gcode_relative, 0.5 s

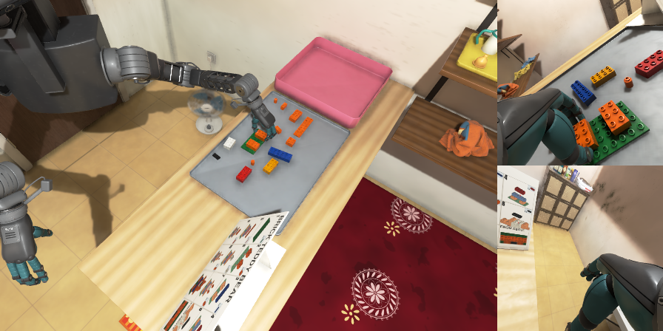R 637 11 1011, 0 0 -100, 100 0 0, 96, tips 15 -12 123, 21 106 124, 4 106 125, -13 107 122. L 188 696 813, -1 -1 -100, -73 -68 1, 45, tips 15 -16 124, 24 -76 126, 6 -76 125, -10 -43 56. Base. Camera 950 423 1781, -53 16 -83, 21 98 5

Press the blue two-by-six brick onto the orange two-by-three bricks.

T2 G91 G1 X0.0 Y0.0 Z0.0 A0.0 B0.0 C0.0 S59.6
T2 M100 (thumb) -0.1 6.7 -0.1
T2 M100 (index) 0.0 -7.2 0.2
T2 M100 (middle) 0.2 -7.0 0.2
T2 M100 (ring) 0.0 1.8 7.9
